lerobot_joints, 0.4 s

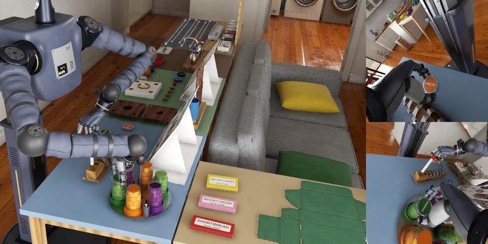R joints 62 40 -80 85 108 -84 -96, 442 -162 115, -4 -1 -100, -71 70 2, 54, tips 15 9 124, 24 77 126, 7 78 126, -10 43 56, -22 42 51. L joints 52 51 -109 136 58 -44 -34, 158 80 77, -1 -2 -100, 48 87 -3, 46, tips 15 -12 124, 24 -74 125, 6 -72 125, -9 -40 62, -21 -39 56. Torso joints 770. Base. Camera 1057 -1274 1034, -29 83 -48, 93 36 7
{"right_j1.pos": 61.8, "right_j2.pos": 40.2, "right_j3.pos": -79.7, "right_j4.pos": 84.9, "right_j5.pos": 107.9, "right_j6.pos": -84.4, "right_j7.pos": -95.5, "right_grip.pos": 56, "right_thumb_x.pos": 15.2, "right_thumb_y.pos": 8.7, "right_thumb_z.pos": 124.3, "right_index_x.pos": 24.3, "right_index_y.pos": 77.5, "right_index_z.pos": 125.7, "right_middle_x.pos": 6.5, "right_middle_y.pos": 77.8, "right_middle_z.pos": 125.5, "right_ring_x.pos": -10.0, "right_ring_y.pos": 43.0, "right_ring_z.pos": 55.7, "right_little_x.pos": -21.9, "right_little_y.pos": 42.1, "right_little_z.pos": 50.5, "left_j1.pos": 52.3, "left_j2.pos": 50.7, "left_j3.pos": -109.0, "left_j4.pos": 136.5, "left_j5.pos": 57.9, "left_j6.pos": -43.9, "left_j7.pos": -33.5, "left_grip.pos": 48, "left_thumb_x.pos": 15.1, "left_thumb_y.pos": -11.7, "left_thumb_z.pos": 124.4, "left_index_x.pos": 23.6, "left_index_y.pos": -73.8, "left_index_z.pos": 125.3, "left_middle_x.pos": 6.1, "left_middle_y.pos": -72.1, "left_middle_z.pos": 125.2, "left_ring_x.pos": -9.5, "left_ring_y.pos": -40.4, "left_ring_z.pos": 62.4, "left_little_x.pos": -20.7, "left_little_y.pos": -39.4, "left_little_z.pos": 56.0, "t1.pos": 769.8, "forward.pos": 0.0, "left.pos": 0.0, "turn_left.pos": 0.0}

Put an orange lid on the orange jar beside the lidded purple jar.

{"right_j1.pos": 64.4, "right_j2.pos": 43.3, "right_j3.pos": -79.4, "right_j4.pos": 88.5, "right_j5.pos": 110.2, "right_j6.pos": -85.9, "right_j7.pos": -93.6, "right_grip.pos": 70, "right_thumb_x.pos": 15.2, "right_thumb_y.pos": 5.7, "right_thumb_z.pos": 124.3, "right_index_x.pos": 24.2, "right_index_y.pos": 87.2, "right_index_z.pos": 125.7, "right_middle_x.pos": 6.5, "right_middle_y.pos": 87.6, "right_middle_z.pos": 125.5, "right_ring_x.pos": -9.9, "right_ring_y.pos": 40.4, "right_ring_z.pos": 63.5, "right_little_x.pos": -22.0, "right_little_y.pos": 39.6, "right_little_z.pos": 56.3, "left_j1.pos": 56.1, "left_j2.pos": 47.4, "left_j3.pos": -96.9, "left_j4.pos": 131.4, "left_j5.pos": 61.3, "left_j6.pos": -45.1, "left_j7.pos": -15.8, "left_grip.pos": 33, "left_thumb_x.pos": 16.0, "left_thumb_y.pos": -29.6, "left_thumb_z.pos": 122.5, "left_index_x.pos": 22.6, "left_index_y.pos": -65.0, "left_index_z.pos": 123.7, "left_middle_x.pos": 6.0, "left_middle_y.pos": -62.3, "left_middle_z.pos": 122.4, "left_ring_x.pos": -10.4, "left_ring_y.pos": -40.4, "left_ring_z.pos": 58.4, "left_little_x.pos": -20.7, "left_little_y.pos": -39.9, "left_little_z.pos": 53.4, "t1.pos": 770.1, "forward.pos": 0.0, "left.pos": 0.0, "turn_left.pos": 0.0}
